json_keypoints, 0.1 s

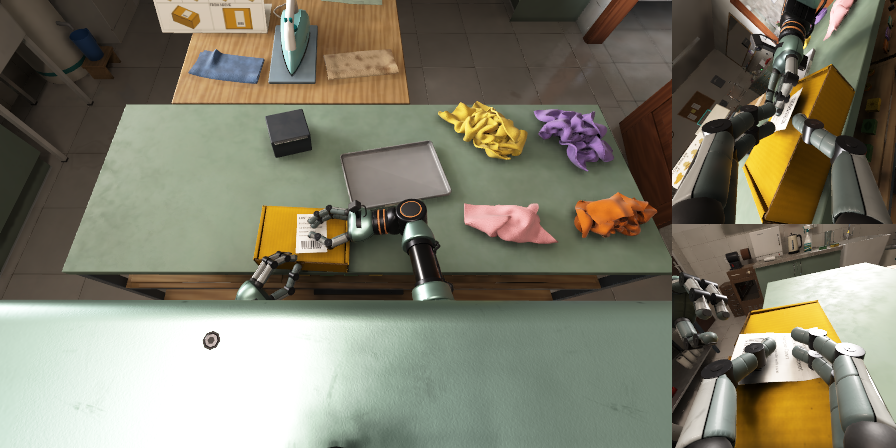R 399 53 948, 1 96 -26, 99 -4 -12, 16, tips 0 -17 145, 12 16 146, -12 16 146. L 303 101 966, 75 -65 -13, -47 -38 -80, 18, tips 0 18 145, 12 -17 146, -12 -17 146. Base. Head 0 66. Camera 107 0 1628, 41 0 -91, 0 -100 0
{"right": {"points": [398.0, -62.9, 980.1, 381.0, 53.6, 950.6, 417.0, 52.1, 946.1], "thumb": [0.0, -17.3, 145.0], "index": [11.5, 15.9, 146.2], "middle": [-11.5, 16.3, 146.5]}, "left": {"points": [212.7, 178.3, 982.4, 294.0, 93.5, 951.2, 311.7, 107.8, 981.3], "thumb": [0.0, 17.9, 145.4], "index": [11.5, -16.9, 146.4], "middle": [-11.5, -16.9, 146.3]}, "base": [0.0, 0.0, 0.000], "head": [0.002, 1.150]}

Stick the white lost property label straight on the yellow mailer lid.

{"right": {"points": [397.9, -63.1, 973.8, 376.8, 53.2, 943.8, 420.4, 51.2, 937.7], "thumb": [0.0, -17.8, 144.7], "index": [11.5, 16.2, 146.3], "middle": [-11.5, 31.4, 149.6]}, "left": {"points": [213.8, 178.5, 982.2, 294.8, 93.6, 950.5, 312.9, 108.2, 981.0], "thumb": [0.0, 17.9, 145.5], "index": [11.5, -17.0, 146.4], "middle": [-11.5, -16.5, 146.3]}, "base": [0.0, -0.1, 0.000], "head": [0.004, 1.150]}
